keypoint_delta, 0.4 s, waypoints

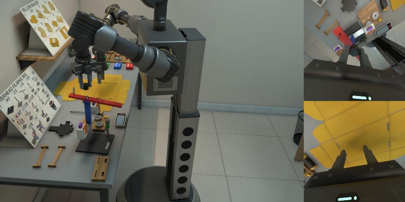R -303 904 1813, 0 100 0, 20 1 98, 53. L -288 671 1283, 0 100 1, 80 0 60, 31. Base. Camera 1002, 2 50 86, 100 -4 0

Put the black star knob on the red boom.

R499500500 L500504497492500493509500503 B500500500
